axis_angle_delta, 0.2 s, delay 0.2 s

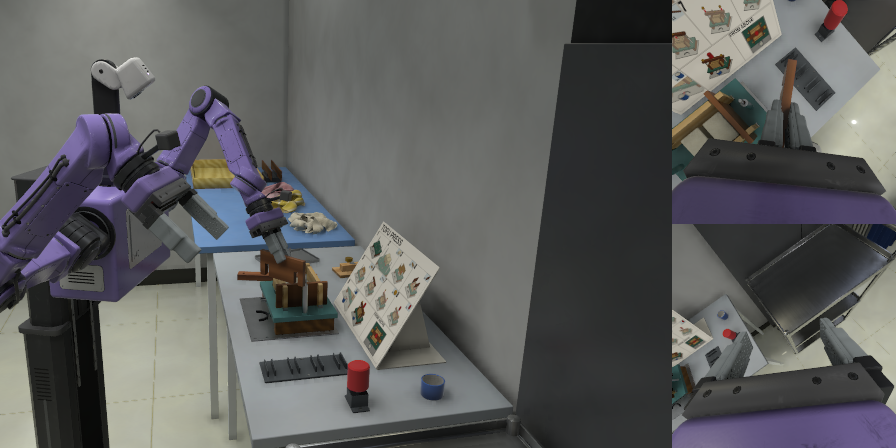R 471 -559 1246, 74 -5 -67, -10 -99 -4, 94. L 473 44 1014, 50 -29 -82, -49 -87 0, 11. Base. Camera 759 -1408 1526, -10 96 -27, 99 11 3

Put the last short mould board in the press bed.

right position: 0.0 0.0 0.0; rotation: -0.55 -0.32 -0.77 0.1
left position: -0.4 9.4 1.8; rotation: 0.01 0.01 1.00 21.1; gripper: 0.0
base: 0.0 0.0 0.0
